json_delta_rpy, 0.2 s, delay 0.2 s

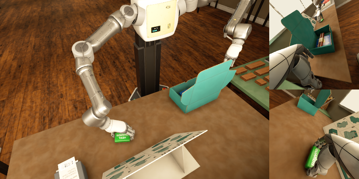R 620 -496 816, 0 1 -100, 36 93 1, 79, tips 11 4 134, 25 99 136, 6 100 135, -12 101 131. L 494 287 937, 0 0 -100, -57 82 0, 59, tips 10 0 134, 16 -103 135, 7 -47 80, -11 -44 72. Base. Camera 1080 -537 1595, -68 21 -70, 37 93 -8

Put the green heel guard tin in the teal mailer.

{"right": {"position": {"x": 0.4, "y": 0.3, "z": 14.1}, "grip": 0.63}}
